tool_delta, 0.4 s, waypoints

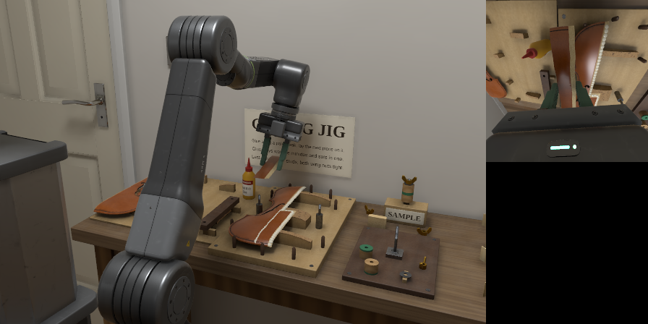R 70 379 1134, -23 97 -9, 94 20 -29, 34. Base. Camera 507, 0 31 95, 100 1 0

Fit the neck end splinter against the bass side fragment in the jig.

R504577515503501513493
